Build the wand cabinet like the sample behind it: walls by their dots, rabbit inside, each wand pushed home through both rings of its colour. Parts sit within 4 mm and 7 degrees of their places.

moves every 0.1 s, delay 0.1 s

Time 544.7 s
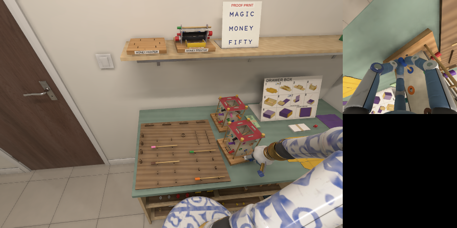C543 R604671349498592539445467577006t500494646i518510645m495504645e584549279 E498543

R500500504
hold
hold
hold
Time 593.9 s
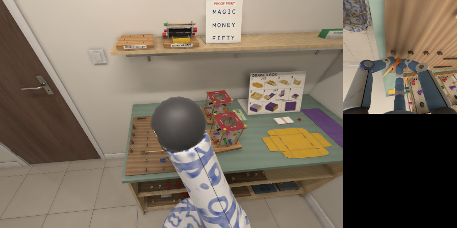C544 R520671347532592520537468587006t500479646i506503646m495502646e504544292 E498543

R535485502504541511500
R537486501504540510500
R538487500504540509500
R538488498504540509500
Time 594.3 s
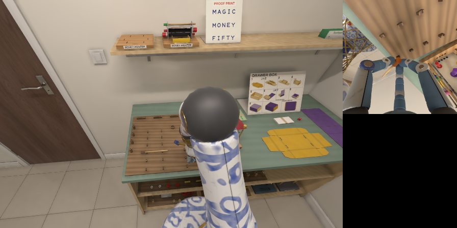C544 R536665347525596508584474547006t500479646i506503646m495502646e516540293 E498543

R539489497504540509500t500508497i489494493m511494493
R539490496505540509500i489495494m511495493
R538492495505540509500t500509496i488494492m512494492
R538493494505540508500t500510496i486493491m514493491
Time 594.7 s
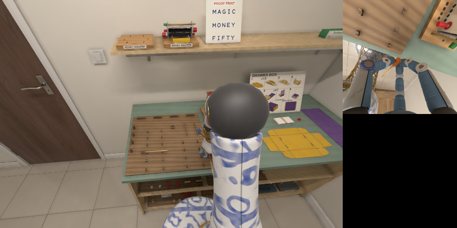C544 R552661346514599502598487488006t500479646i506503646m495502646e526538293 E498543

R538494493505540508500t500511495i485492490m515492490
R537494493505540509500
R537495492505541509500
R535497492505541509500
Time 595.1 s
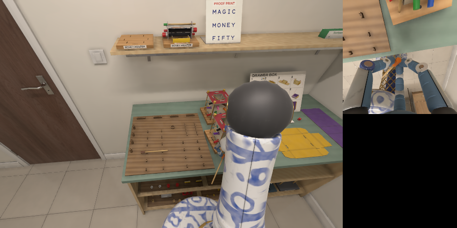C544 R568659343502600505575502433006t500480645i506503646m495502646e534538293 E498543

R535498491506541509500
R534499491506542509500
R533500491506542509500
R531500492507541509500
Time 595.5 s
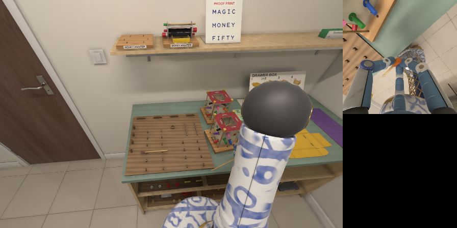C544 R583658339494599515520516403006t500480645i506503646m495502646e542539294 E498543

R530501492508542510500
R530502492508543510500
R529502492509543510500
R528502492509542510500
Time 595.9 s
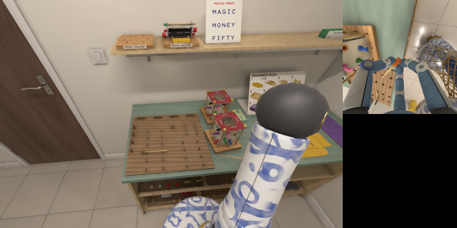C544 R596659336494595532456526414006t500480645i506503646m495502646e549540294 E498543

R524503493510542510500
R518503495510539509500
R508502501508529506500
R500501506505519504500
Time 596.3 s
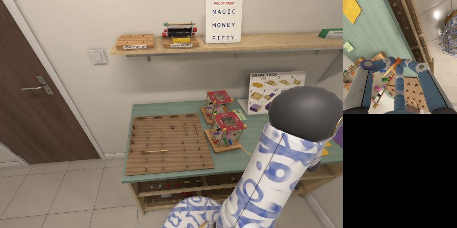C543 R604660335503589546415526454006t500480645i506503646m495502646e554540293 E498543

R497501505502509502500t500509497i487493492m513493492
Rt500507498i489495494m510495494
hold
hold
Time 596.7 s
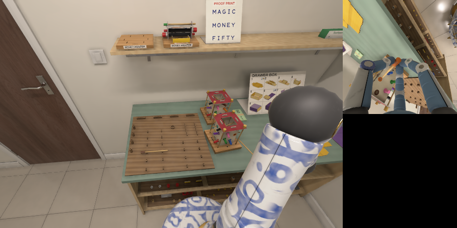C543 R603660336505588547411525462006t500479646i506503646m495502646e553540292 E498543

hold
hold
R497499507
R495499514500501500500
R494500517500502500500
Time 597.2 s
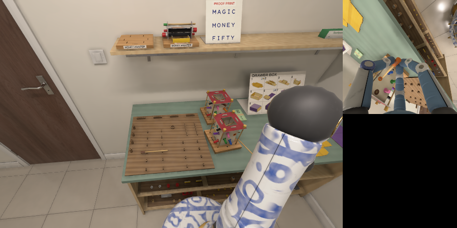C543 R602660339505588547411525462006t500479646i506503646m495502646e552540293 E498543

R494500516
R495499513
R496499508
R497500506
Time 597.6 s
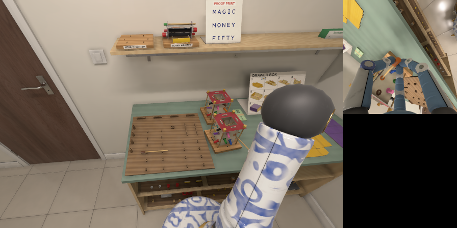C544 R600660345506588547411525463006t500479646i506503646m495502646e551540295 E498543

R498500506
R498500507
R498499507
R497499507
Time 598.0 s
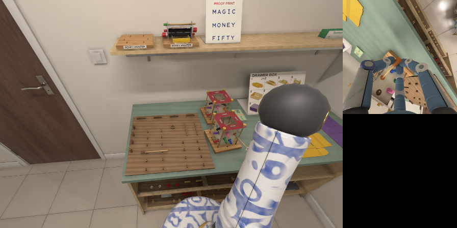C543 R599660347506588547411525463006t500479646i506503646m495502646e550541296 E498543

R497500506
R498500504t500509496i487493492m512494492
Rt500510495i486493491m514493491
Rt500512495i484492490m515492490
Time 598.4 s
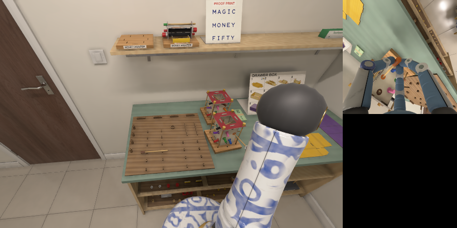C543 R598660349506588547411525463006t500480646i506503646m495502646e550541296 E498543

Rt500511495
Rt500511495
R499500503
R498499505500501500500
R497499506
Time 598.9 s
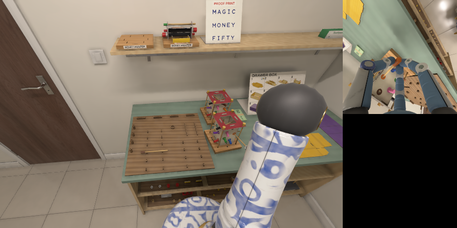C543 R598660350506588547410525463006t500480646i506503646m495502646e549541296 E498543

R497500506
R497500507
R497500507
R496500507
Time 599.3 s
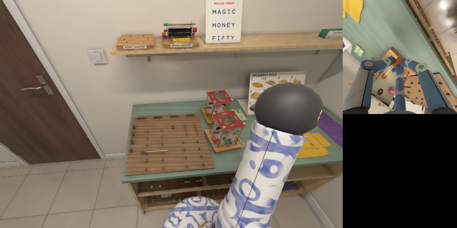C543 R597659352506588547410525464006t500480646i506503646m495502646e548541297 E498543

R497500507499500500500i484491489
R497500507
R497500507
R497499507
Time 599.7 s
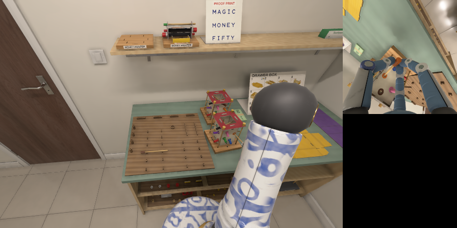C544 R596660354506589546410525464006t500480646i506503646m495502646e547542298 E498543

R497499507
R498500507
R498500507
R497500506
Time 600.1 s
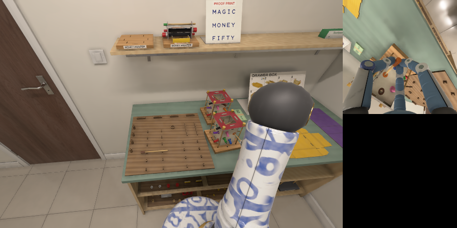C543 R595659357506589546410525464006t500480646i506503646m495502646e547542299 E498543

R497500506
R497500507
R497500507
R497500507
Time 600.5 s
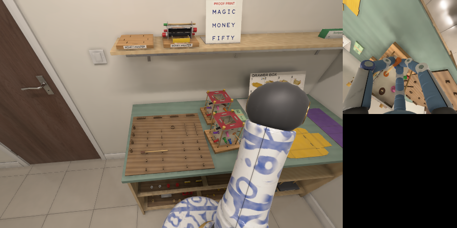C543 R593659359506589546410525464006t500480646i506503646m495502646e546542300 E498543

R498500507
R498500507
R497500506
R497500506
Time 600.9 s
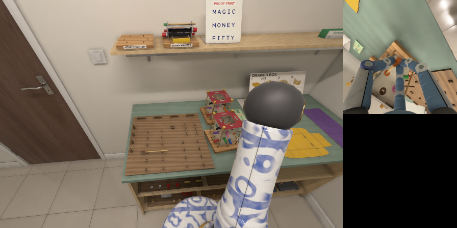C543 R593659362506589546410525464006t500480646i506503646m495502646e545543301 E498543

R497499507
R497499507
R497500507
R497500507
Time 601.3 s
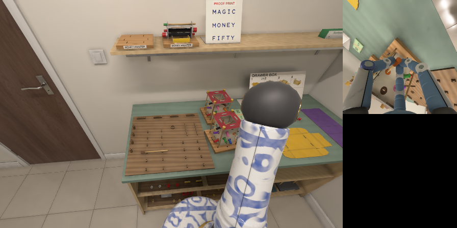C543 R591659364506589546410525464006t500480646i506503646m495502646e544543302 E498543

R497500507
R497500507m515492490
R497500507
R497500507
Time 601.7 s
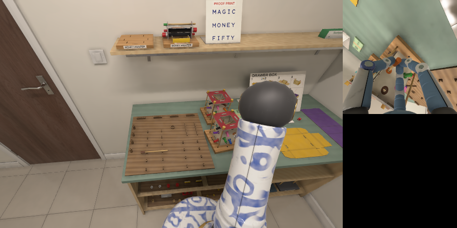C543 R590659367506588546410525464006t500480646i506503646m495502646e544544303 E498543

R497500506
R498500506
R498500506
hold
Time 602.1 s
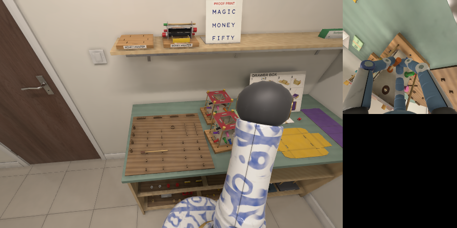C543 R589659369506588546410525464006t500480646i506503646m495502646e543545304 E498543

hold
hold
R500500497
R501500495t500509497i488494493m512494493
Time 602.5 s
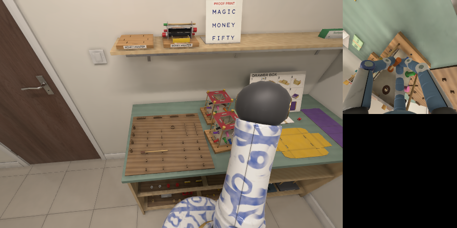C544 R589659369506588546410525464006t500480646i506503646m495502646e543544304 E498543

R501499496t500503499i496498498m504498498
Rt500499500i501500500m500501500
R500500499i501500500m499501500
Rt500498499i502501499m499501499
